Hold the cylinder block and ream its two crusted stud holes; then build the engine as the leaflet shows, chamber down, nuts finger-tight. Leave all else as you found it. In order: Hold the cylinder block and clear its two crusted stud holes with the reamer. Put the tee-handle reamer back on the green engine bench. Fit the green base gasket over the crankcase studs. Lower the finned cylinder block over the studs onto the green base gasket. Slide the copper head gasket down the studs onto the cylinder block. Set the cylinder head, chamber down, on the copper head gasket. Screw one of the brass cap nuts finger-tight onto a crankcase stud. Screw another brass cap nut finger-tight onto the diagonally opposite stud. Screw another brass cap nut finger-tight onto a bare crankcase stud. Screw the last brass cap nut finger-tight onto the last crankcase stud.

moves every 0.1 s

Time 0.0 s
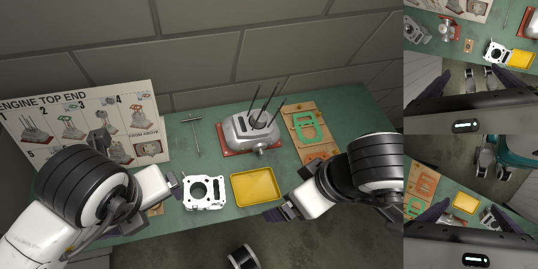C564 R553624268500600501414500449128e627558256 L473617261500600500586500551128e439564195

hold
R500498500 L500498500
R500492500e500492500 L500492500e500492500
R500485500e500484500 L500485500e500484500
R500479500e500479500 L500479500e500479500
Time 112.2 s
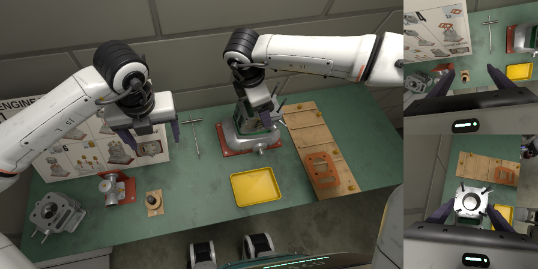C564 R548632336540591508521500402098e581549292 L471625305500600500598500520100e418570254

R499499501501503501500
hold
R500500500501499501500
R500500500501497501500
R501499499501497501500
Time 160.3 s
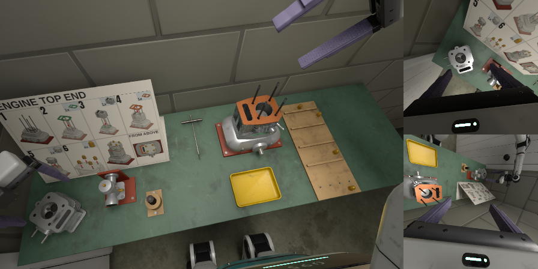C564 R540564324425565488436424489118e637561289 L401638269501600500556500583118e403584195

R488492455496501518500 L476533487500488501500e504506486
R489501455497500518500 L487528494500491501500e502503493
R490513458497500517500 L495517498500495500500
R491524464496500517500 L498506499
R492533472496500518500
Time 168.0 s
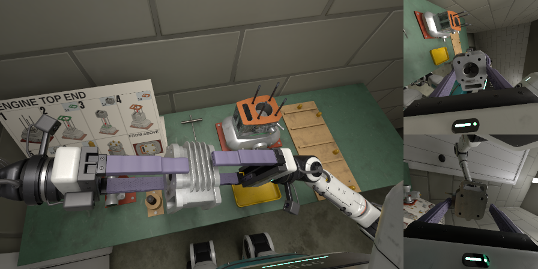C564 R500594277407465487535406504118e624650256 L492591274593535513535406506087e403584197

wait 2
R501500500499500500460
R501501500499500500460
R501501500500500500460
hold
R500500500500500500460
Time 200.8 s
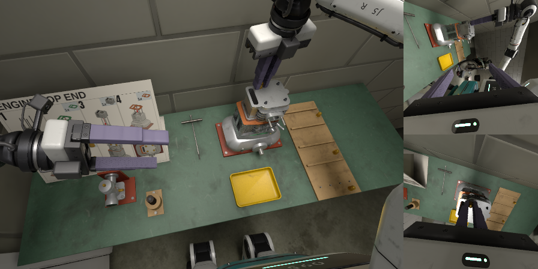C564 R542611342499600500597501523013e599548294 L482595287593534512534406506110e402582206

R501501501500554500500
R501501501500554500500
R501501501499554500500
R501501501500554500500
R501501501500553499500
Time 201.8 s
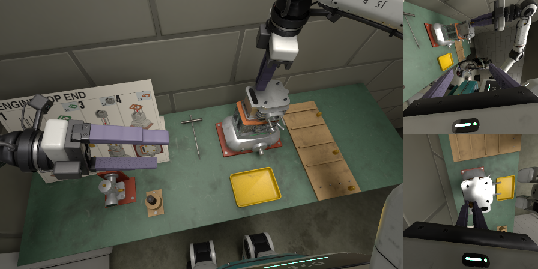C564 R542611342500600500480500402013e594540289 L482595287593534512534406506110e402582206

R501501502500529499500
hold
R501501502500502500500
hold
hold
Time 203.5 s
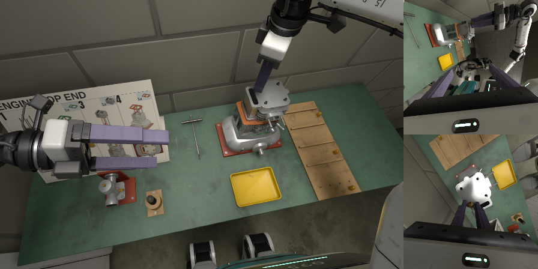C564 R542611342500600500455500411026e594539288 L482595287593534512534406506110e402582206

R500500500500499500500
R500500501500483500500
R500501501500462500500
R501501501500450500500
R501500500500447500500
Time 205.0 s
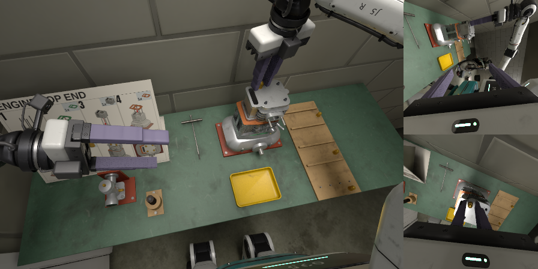C564 R542611342500600500587500550026e599549294 L482595287593534512534406506110e402582206

R500500500500447500500
R500501500500447500500
R500500500500447500500
R500500500500447500500e501503501
R500500500500447500500
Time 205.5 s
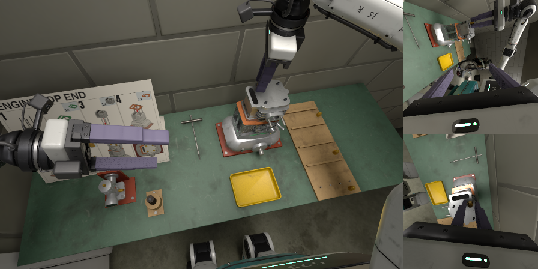C564 R542611343500600500505500600026e600553296 L482595287593534512534406506110e402582206

R500500500500447500500
R500500500500447500500
R500500500499447501500
R500500500500447500500
R500500500500447500500
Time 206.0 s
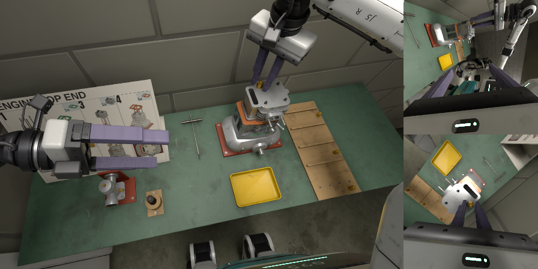C564 R542611342500600500419500558026e600556297 L482595287593534512534406506110e402582206

R500500500500447500500
R500500500500447500500e500502500
R500500500500447500500
R500500500500446500500
R500500500500446500500
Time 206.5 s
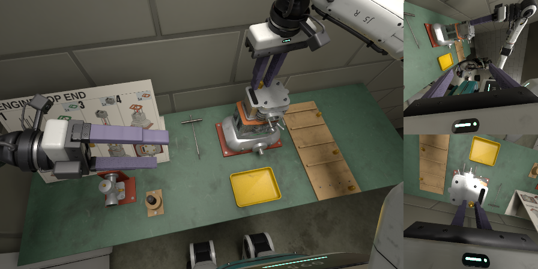C564 R542611342500600500407500463026e600558298 L482595287593534512534406506110e402582206

R500501500500448500500
R500500500500463500500
R500500500500484500500
hold
hold
R500500500500500500474
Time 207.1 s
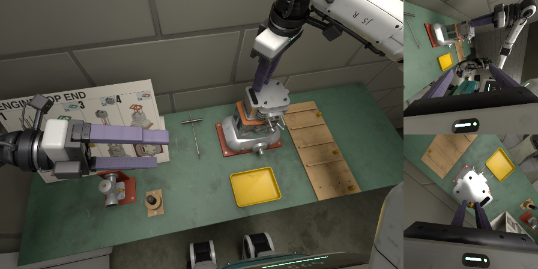C564 R542611342500600500431500427026e600560298 L482595287593534512534406506110e402582206

hold
hold
hold
R501500501500501500500
R501500501500516500500
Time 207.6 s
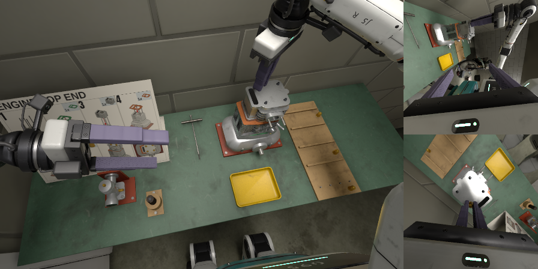C564 R542611342500600500429500429013e600560298 L482595287593534512534406506110e402582206

R501500501500538500500
R501500501500550499500e500493497
R501500501500554499500
R501500501500554499500
R501500501500554500500
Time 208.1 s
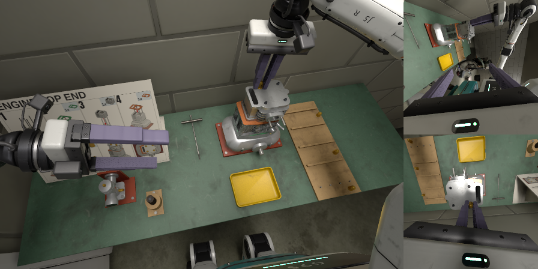C564 R542611342500600499401500514013e600557297 L482595287593534512534406506110e402582206

R501500501501554499500
R501500501500554499500
R501500501500554499500
R501500501500554499500
R501500501500554499500e499492497
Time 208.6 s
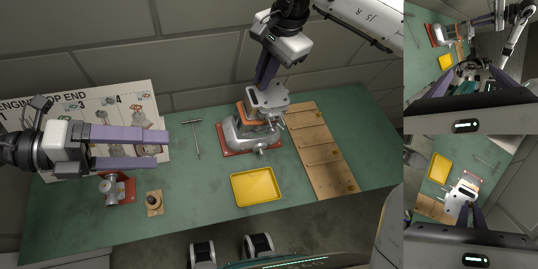C564 R542611342500600499458500591013e600556297 L482595287593534512534406506110e402582206

R501500501500554499500
R501500501500554499500
R501500501500554499500
R501500501500554499500
R501500501500554499500
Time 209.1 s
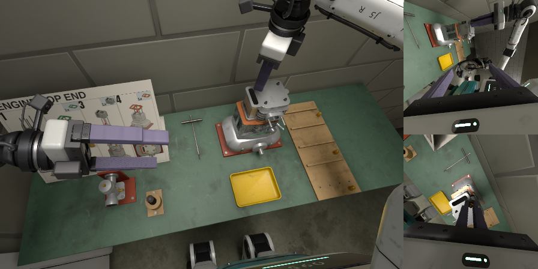C564 R542611342499600500554500584013e600552295 L482595287593534512534406506110e402582206

R501500501500553499500e497492496
R501500501500553499500
R501500501500554499500
R501500501500554500500
R501500501500553500500
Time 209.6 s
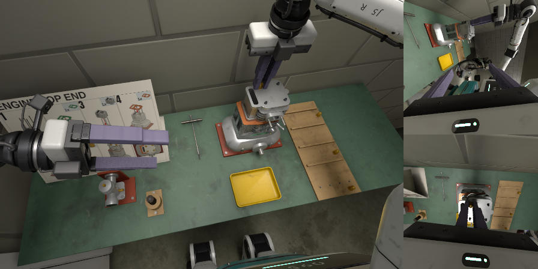C564 R542611342500600500600500500013e599549294 L482595287593534512534406506110e402582206

R501500501500553500500e495491495
R501500501500554500500
R501500501500554500500
R501500501500553500500
R501500501500553500500
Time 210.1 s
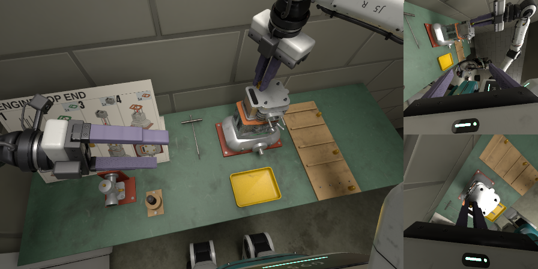C564 R542611342500600501555501416013e597544291 L482595287593534512534406506110e402582206

R501500501500554500500
R501500501500554500500
R501500501500553500500e493491495
R501500502500552500500
R501500502500538500500
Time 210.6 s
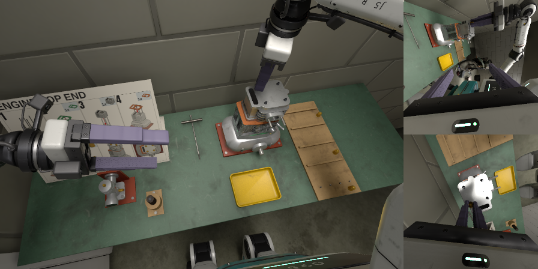C564 R542611342500600501462500407013e595540289 L482595287593534512534406506110e402582206

hold
R501500502500504500500
hold
hold
R500500500
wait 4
R500500501500500500513
hold
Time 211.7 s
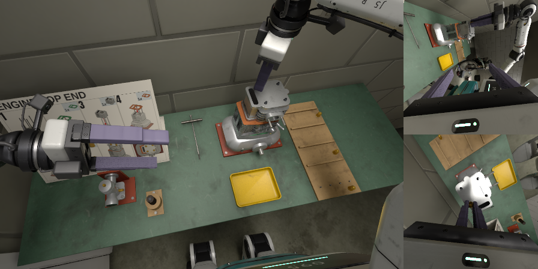C564 R542611342500600500455500411013e594540288 L482595287593534512534406506110e402582206

hold
hold
hold
R500500499
R500500499500488500500
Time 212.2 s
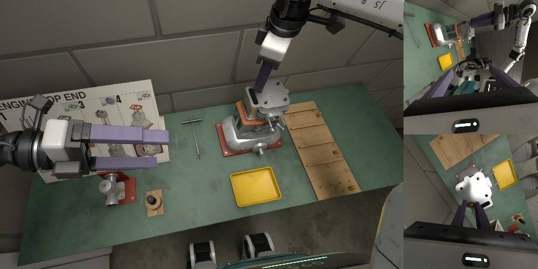C564 R542611342500600500457500410026e594540288 L482595287593534512534406506110e402582206

R501500501500466500500
R501500501500451500500
R501500501500448500500
R500500500500447500500
R500501500500447500500
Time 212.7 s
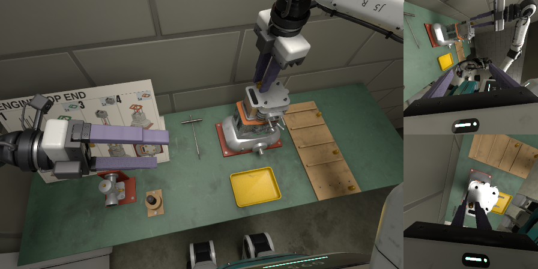C564 R542611342500600500545500410026e597544291 L482595287593534512534406506110e402582206

R500500500500447500500
R500500500500447500500
R499500500500447500500
R500501500500447500500e502504502
R500500500500447500500
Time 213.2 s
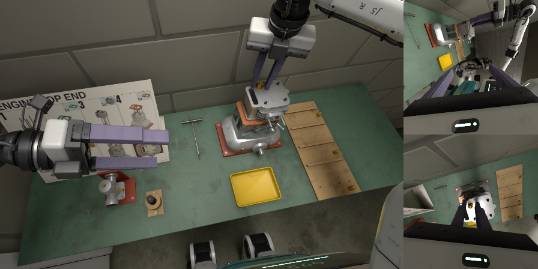C564 R542611343500600500599500489026e598548293 L482595287593534512534406506110e402582206

R500500499500447500500
R500500500500447501500
R500500500500447501500
R500500500500447500500
R500500500500447500500
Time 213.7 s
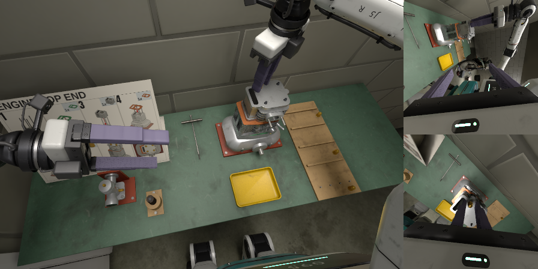C564 R542611342500600500563500577026e600551295 L482595287593534512534406506110e402582206

R500500500500447500500
R500501500500447500500
R500500500500447500500e500503501
R500500500500447500500
R500500500500447500500
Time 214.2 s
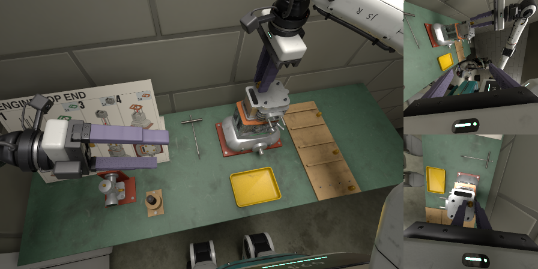C564 R542611342500600500470500595026e600554296 L482595287593534512534406506110e402582206

R500500500500446500500
R500500500500446500500
R500500500500447500500
R500500500499447500500
R500500500500447500500
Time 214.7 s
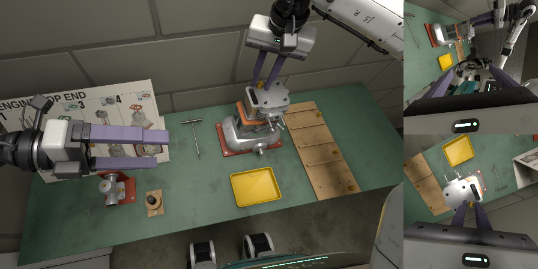C564 R542611343500600500403500526026e600558298 L482595287593534512534406506110e402582206

R500501499500447500500e500502501
R500500500500447500500
R500500500500447500500
R500500500500447500500
R500500500500459500500
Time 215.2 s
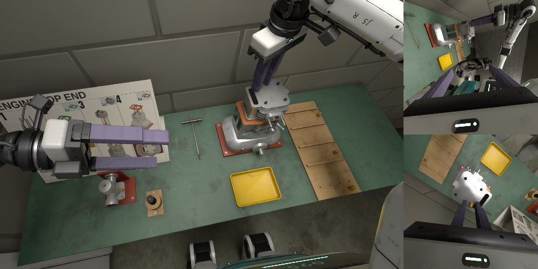C564 R542611342500600500425500434026e601560298 L482595287593534512534406506110e402582206

R500500500500480500500
hold
hold
R500500500500500500474
hold
hold
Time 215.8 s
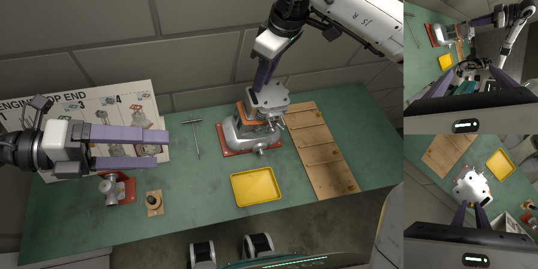C564 R542611342500600500432500427022e601560298 L482595287593534512534406506110e402582206

hold
hold
hold
R501500501500504500500
R501500501500523500500
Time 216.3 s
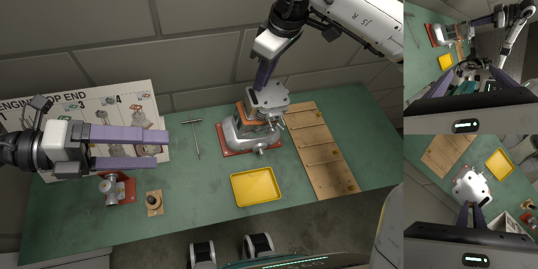C564 R542611342500600500430500428013e601560298 L482595287593534512534406506110e402582206

R501500501500543500500
R501500501500552499500e499492497
R501500501500553499500
R501500501500554499500
R501500501500554500500
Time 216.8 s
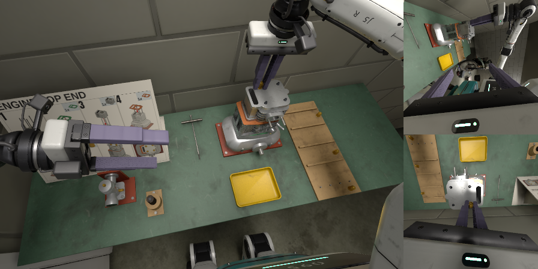C564 R542611342500600499400500510013e600557298 L482595287593534512534406506110e402582206

R501500501500554499500
R501500501500554499500
R501500501500554499500
R501500501500554499500
R501500501500553499500
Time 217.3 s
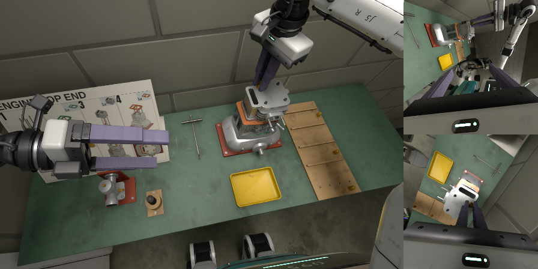C564 R542611342499600499455500589013e600556297 L482595287593534512534406506110e402582206

R501500501500553499500e499492497
R501500501500554499500
R501500501500554499500
R501500501500554499500
R501500501500551499500
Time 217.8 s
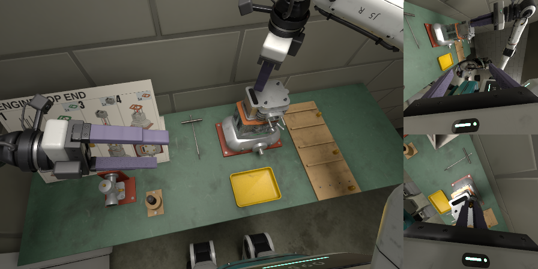C564 R542611342499600500550500586013e600552296 L482595287593534512534406506110e402582206

R501500501500539499500
R501500501500525499500
R501500501500519500500
R501500501500518500500
R501500501500517500500e497495498
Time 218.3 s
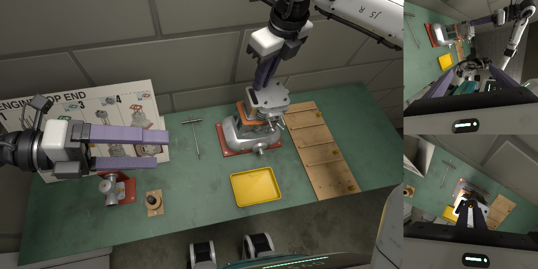C564 R542612342499600500587500550013e600551295 L482595287593534512534406506110e402582206

R501500501500517500500
R501500501500518500500
R501500501499518500500
R501500501499517500500
R501500501500517500500
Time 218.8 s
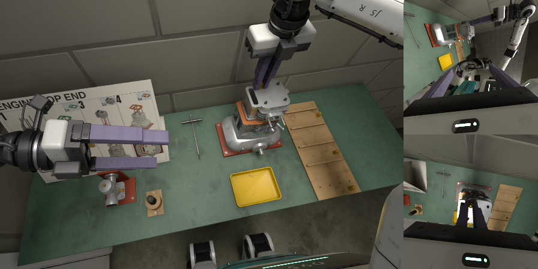C564 R542612342499600500598501519013e599549294 L482595287593534512534406506110e402582206

R501500501500517500500
R501500501500520500500
R501500501500532500500
R501500501500543499500
R501500501500537499500
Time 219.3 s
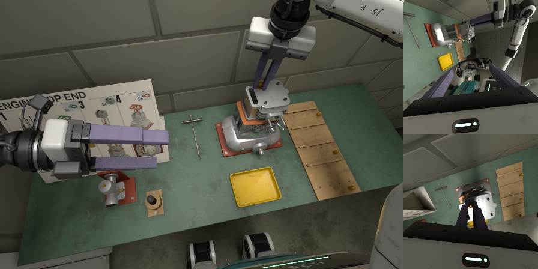C564 R542612342500600500594500467013e599548293 L482595287593534512534406506110e402582206

R501500501500525500500
R501500501500519500500
R501500501500518500500
R501500501500518500500
R501500501500520500500
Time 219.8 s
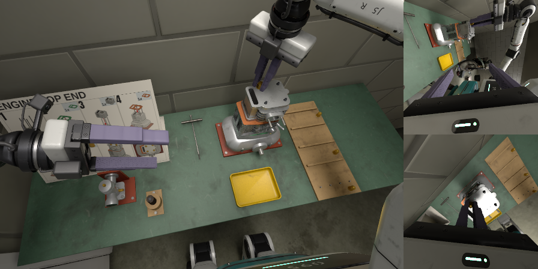C564 R542612342500600500573500432013e598546292 L482595287593534512534406506110e402582206

R501500501500532500500e496493496
R501500501500545500500
R501500501500552499500
R501500501500553499500
R501500501500553500500
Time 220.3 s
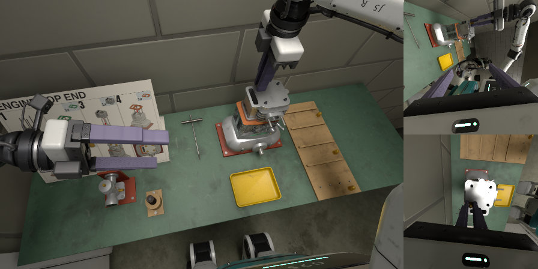C564 R542612342500600500502500400013e596543290 L482595287593534512534406506110e402582206

R501500502500550500500
R501500502500531499500
R501500502500511499500
hold
hold
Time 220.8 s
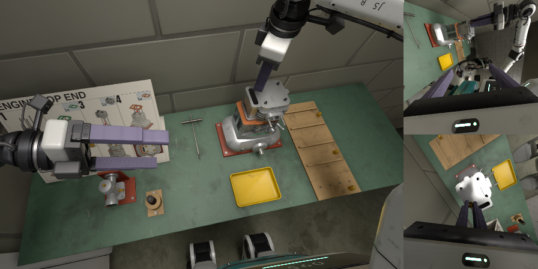C564 R542612342500600500455500411013e595541289 L482595287593534512534406506110e402582206

R500500500500500500500
hold
hold
hold
R500500501500500500513
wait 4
